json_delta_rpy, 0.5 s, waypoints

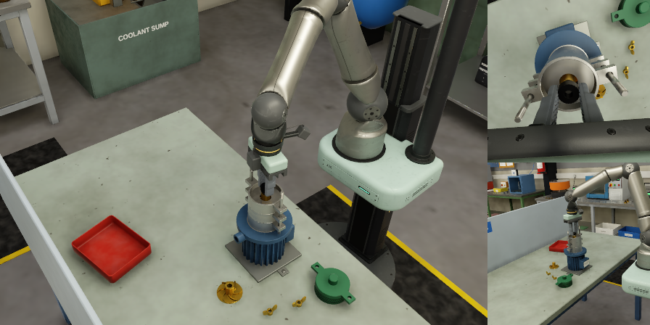R 496 66 248, 0 0 -100, 27 96 0, 26. Base. Camera 1121 710 1117, -49 -57 -66, -76 65 1

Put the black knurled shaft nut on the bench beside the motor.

{"arm": {"position": {"x": 1.0, "y": -8.2, "z": 40.2}, "rotation": {"roll": 0.0, "pitch": 0.0, "yaw": -4.5}, "grip": 0.00}, "base": {"forward": 0.0, "left": -0.1, "turn_left": 0.0}}
